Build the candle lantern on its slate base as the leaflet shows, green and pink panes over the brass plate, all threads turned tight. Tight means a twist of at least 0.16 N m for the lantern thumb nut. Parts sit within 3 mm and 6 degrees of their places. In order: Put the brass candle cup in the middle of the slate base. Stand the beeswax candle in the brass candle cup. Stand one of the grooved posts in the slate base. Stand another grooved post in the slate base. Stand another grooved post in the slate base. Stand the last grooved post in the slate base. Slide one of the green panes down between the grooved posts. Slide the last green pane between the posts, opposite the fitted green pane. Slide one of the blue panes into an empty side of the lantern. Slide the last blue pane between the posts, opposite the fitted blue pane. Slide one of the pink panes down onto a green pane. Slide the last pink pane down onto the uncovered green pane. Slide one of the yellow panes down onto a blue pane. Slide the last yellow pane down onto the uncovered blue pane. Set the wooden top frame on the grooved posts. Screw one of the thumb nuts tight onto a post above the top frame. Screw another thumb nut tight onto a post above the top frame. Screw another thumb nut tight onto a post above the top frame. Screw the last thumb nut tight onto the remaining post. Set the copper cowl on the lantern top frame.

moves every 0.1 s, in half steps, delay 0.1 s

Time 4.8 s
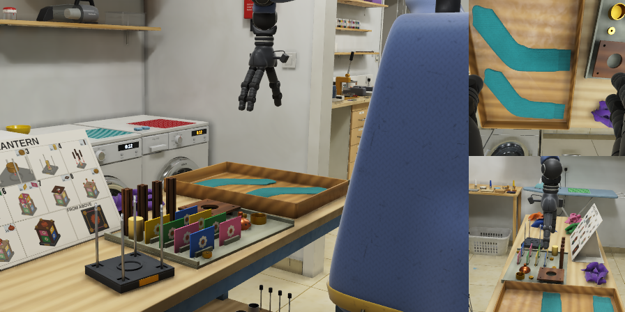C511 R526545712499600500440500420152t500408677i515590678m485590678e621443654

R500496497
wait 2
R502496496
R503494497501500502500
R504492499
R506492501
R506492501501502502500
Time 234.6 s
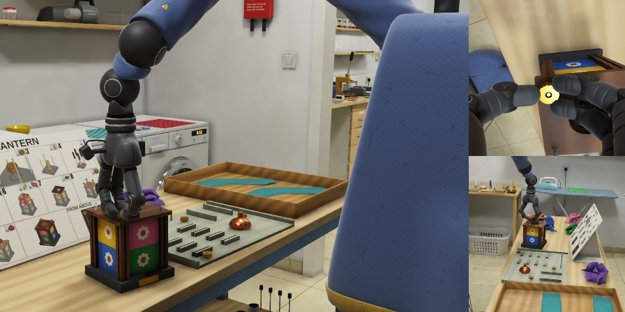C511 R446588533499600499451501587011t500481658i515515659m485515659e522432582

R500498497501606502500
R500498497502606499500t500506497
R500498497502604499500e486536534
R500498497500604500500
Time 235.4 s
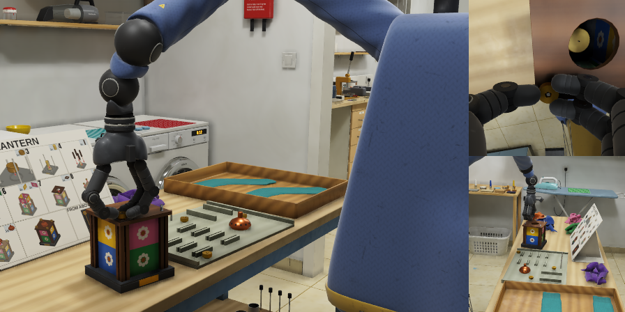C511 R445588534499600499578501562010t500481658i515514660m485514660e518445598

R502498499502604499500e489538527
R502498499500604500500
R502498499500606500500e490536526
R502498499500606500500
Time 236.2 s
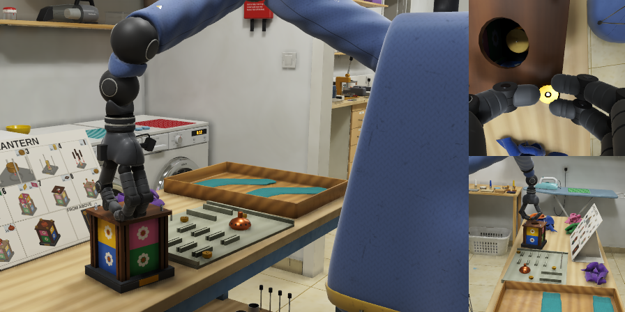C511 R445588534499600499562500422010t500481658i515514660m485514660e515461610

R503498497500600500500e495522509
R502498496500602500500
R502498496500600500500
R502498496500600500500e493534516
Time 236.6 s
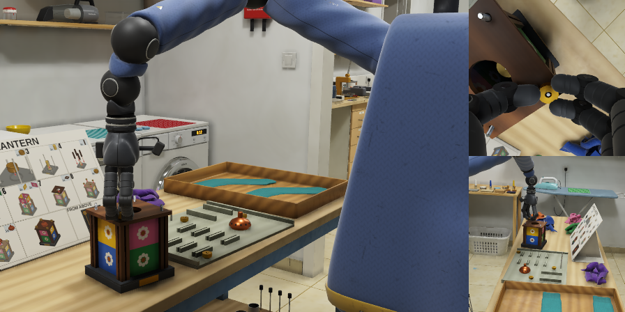C511 R446588534499600499496499400010t500481658i515514660m485514660e514465612

R502498496500600500500
R502498496500600500500
R502498496500600500500e493534513
R502498496500600500500
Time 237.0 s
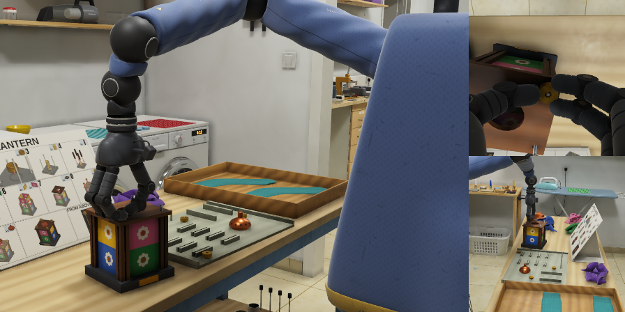C511 R446588534499600499431499428010t500481658i515514660m485514660e513472616

R502498496500600500500e492530509
R502498496499600498500
R502498496500576500500
R502498496500536500500
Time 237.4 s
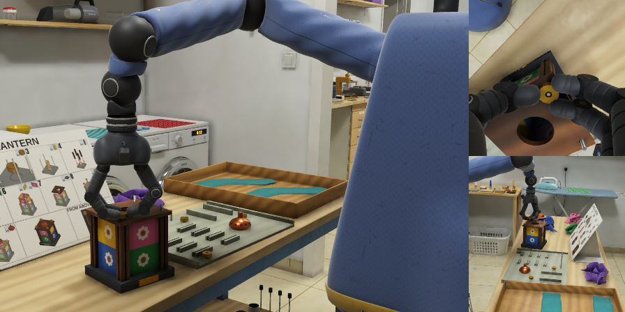C511 R446588534499600499401499483010t500481658i515514660m485514660e512478618

hold
hold
Rt500504498i500496497m500496498e502486493
Rt500501499i500499499m500499499e505476491
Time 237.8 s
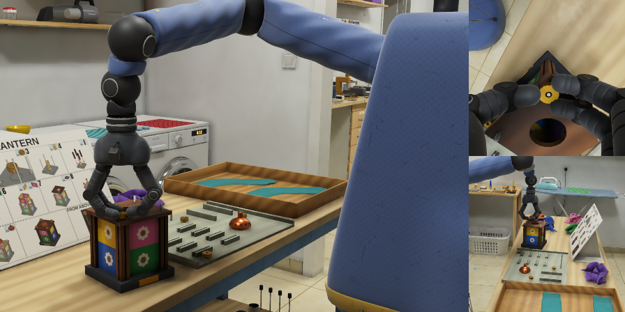C511 R446588534499600499400499508010t500482658i515514660m485514660e511479618

R500498497500496500500t500499500i500501500m500501500
Rt500498500i500502500m500502500
R500498497500492500500t500496500i500503500m500503500
R500498497500484500500t500495500i500505500m500505500
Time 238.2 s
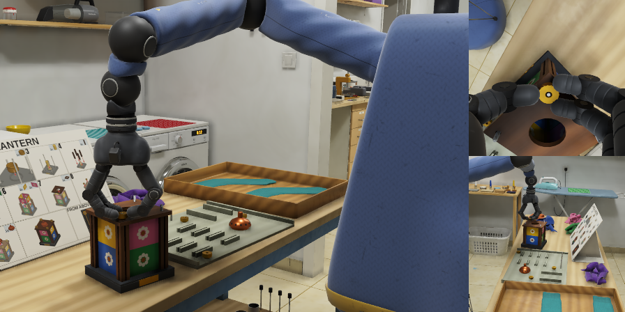C511 R446588534499600499400500507013t500480658i515516660m485515660e512476617

R500498497501468502500t500493500i500510500m500510500
R502498499501450502500t500496500i500507500
R502498499500426500500m500505500e504478492
R500498497500408500500m500501500
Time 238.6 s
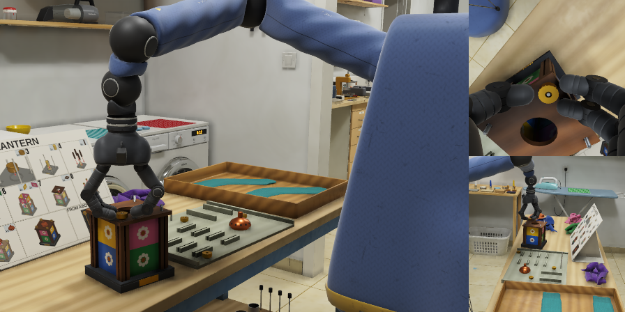C511 R446588534499600499401499485028t500474658i515524660m485524660e513474617

R500496497500402500500e504470486
R499498498500400500500
R500498500500400500500m500499500e506470485
R500498500500400500500
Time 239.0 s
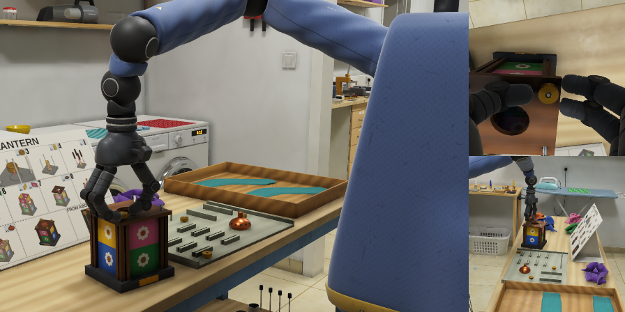C511 R446588534499600499427499432030t500473658i515525660m485525660e514468614

R499496498501400502500
R499498498501398502500e505470481
R499498496500400500500
R499498496500400500500e505468478
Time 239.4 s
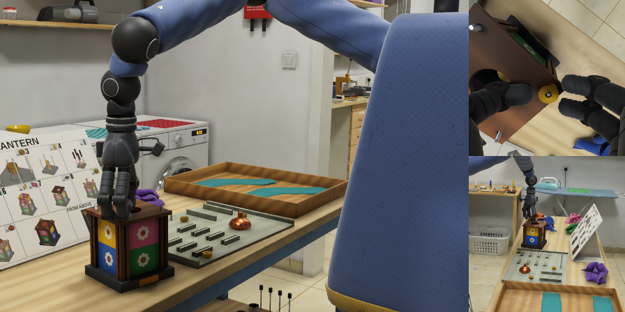C511 R446588534499600499491499400029t500473658i515525660m485525660e515461610

R500498497500398500500
R500498497500398500500e506468475
R500498497500396500500
R499496496500394500500e506466472
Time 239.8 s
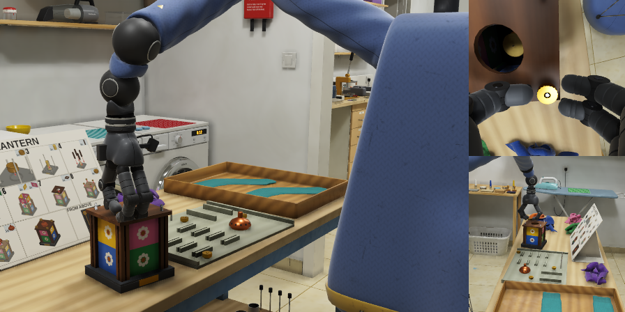C511 R446588534500600499567500426029t500473658i515525660m485525660e516454605

R499498496500394500500
R499498496500396500500e506466469
R500498497498396501500
R500496497500394503500e509466467
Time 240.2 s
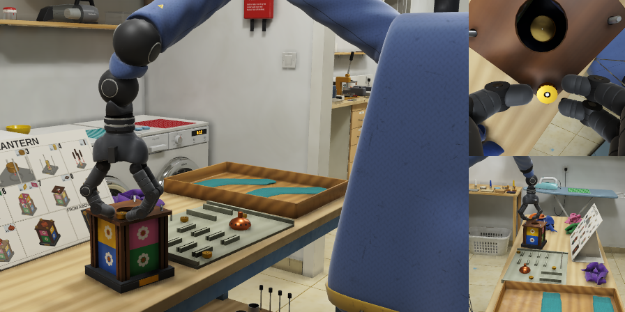C511 R445588534500600500600500493029t500473658i515525660m485525660e518447598

R502498496500394500500
R502498496500394500500e507468461
R502498496500394500500
R503498497500394500500
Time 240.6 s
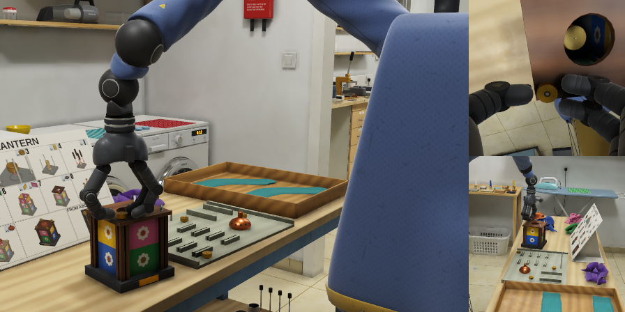C511 R445588534500600500577501564029t500473658i515525660m485525660e520439591

R503496497500396500500e507470461
R502498499498396501500
R500498497498396501500e508472455
R503498497500394500500
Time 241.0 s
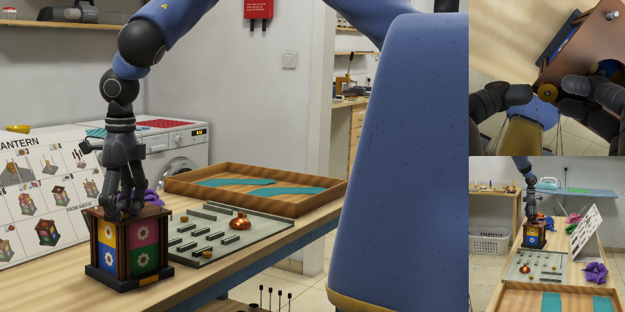C511 R446588534499600500511500599029t500473658i515525660m485525660e522432582

R503496497500394500500
R502496499500394500500
R500498500500396500500e504478451
R502498499500404500500
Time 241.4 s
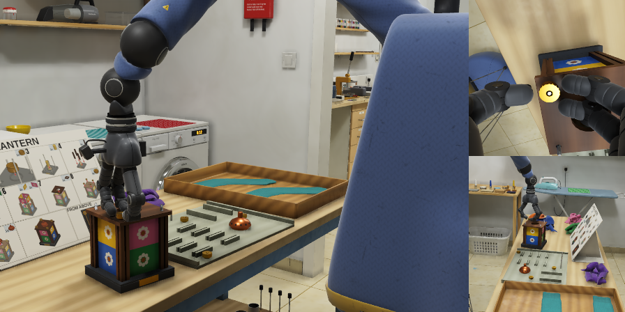C511 R446588534500600500439500580029t500473658i515525660m485525660e523426572

R502498499500442500500
R502498499498478501500
hold
hold
